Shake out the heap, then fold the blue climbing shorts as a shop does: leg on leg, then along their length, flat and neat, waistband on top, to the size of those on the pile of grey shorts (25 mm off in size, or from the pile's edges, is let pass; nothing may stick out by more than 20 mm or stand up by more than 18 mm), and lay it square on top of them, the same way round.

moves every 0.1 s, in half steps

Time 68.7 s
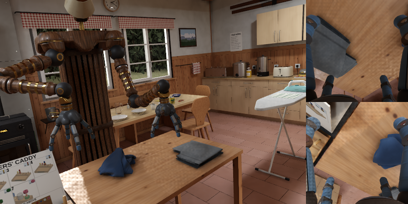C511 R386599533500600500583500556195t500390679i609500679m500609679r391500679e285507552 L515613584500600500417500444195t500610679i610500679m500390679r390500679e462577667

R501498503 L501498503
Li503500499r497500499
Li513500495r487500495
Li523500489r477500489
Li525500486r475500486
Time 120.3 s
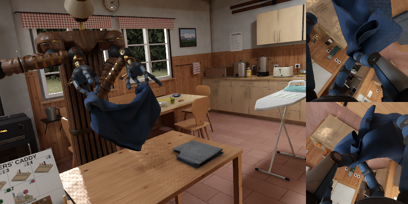C511 R418540540535578448589489543002t500494677i615500677m499516677r384500677e295494546 L488541587538573443452569555000t500502678i615500677m501483676r384500677e393564652

R482542533512500508500 L486546535512500508500e499518521
R483542532514500509500 L486544533512500508500
R483542532514500509500 L485544533512500508500e490508517
R483542532511500510500 L485544531512500508500e466488506
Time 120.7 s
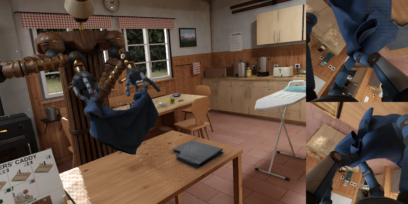C511 R414550547530585456590490542002t500494677i615500677m499516677r384500677e294499547 L484551594534579449449561560000t500502678i615500677m501483676r384500677e392568657

R483544532511500510500 L485546531512500508500e450470498
R484544530512500508500 L484546530514500509500e442460492
R484546528512500508500 L484546528514500509500e451464492
R484544528512500508500 L484546528512500508500e456468495
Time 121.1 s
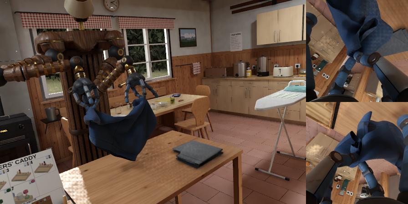C511 R410561553524590463591492542002t500493677i615500677m499515677r384500677e294503548 L481562599529585456446552566000t500502678i615500677m501483676r384500677e380561658

R484546530512500508500 L484548530512500508500e461472499
R484546530512500508500 L484548530512500508500e475490510
R484548530512500508500 L484548530512500508500e489506519
R484548530512500508500 L483550532513498506500e491512524
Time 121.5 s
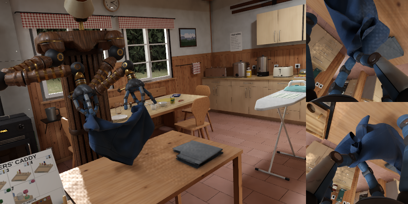C511 R406572559519594472591494541002t500493677i615500677m499515677r384500677e293509549 L477574606524590464443543570000t500502678i615500677m501484676r384500677e374559661

R484550528512500508500 L484550530512498508500e483500516
R485550526512500508500 L485550526510500507500e471478500
R489548519512500508500 L488550521510500507500e478478496
R493548514512500508500 L490550515512500508500e494496499
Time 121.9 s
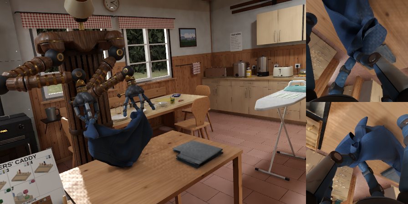C511 R403584563514597480591495540002t500493677i615500677m499515677r384500677e293514551 L473585611519594471441535573000t500503678i615500677m501484676r384500677e369557663

R499546506508500506500 L498550510511500505500e505504503
R504546500506500505500 L504550502507500503500
R507546494505500504500 L509548495505500504500
R510548487503500504500 L511546490505500504500
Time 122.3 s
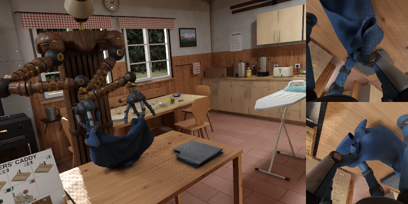C511 R403595562510598485591497540002t500493677i615500677m499515677r385500677e295519552 L474597610516596476440528575000t500503678i615500677m501484676r384500677e370559664

R516546481504500502500 L517546484
R518546475505500503500 L522548477502500501500
R520544472e523512498 L525548474504500502500
R524544469504500502500e526510497 L528546473504500502500
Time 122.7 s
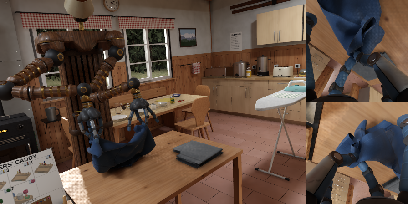C511 R408606556508599488591498540002t500493677i615500677m499515677r385500677e299523552 L479608604514597479439525575000t500503678i615500677m501484676r384500677e375561662

R524544467504500502500e528514498 L527544471503500504500
R524544467504500502500e529516498 L527544471
R524542467504500502500 L529544472502500501500
R524540469504500502500 L527542471504500502500
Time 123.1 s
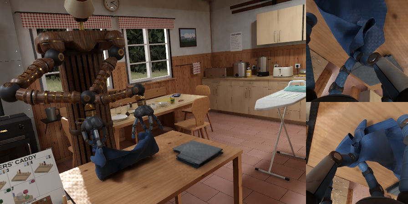C511 R413616548506600492592498540002t500493677i615500677m499515677r385500677e306526551 L485618597512598482439521576000t500503678i615500677m501484676r384500677e383562657

R521540470503500504500 L527540471e542510482
R523538471 L526540473500500500500e543516489
R523536471502500501500 L526538473500500500500
R523536471 L524538472
